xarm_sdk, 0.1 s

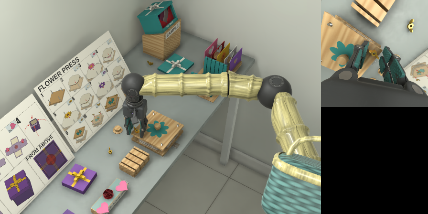R 834 -37 865, 0 0 -100, 71 70 0, 40. Base. Camera -182 441 2143, 60 -35 -72, -50 -87 0
arm.set_servo_cartesian([833.6, -37.1, 865.3, -179.8, 0.1, 134.7])
arm.set_gripper_position(301)
base.move(0.0, 0.0, 0.0)

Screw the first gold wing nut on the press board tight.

arm.set_servo_cartesian([833.8, -37.4, 865.0, -179.8, 0.1, 156.7])
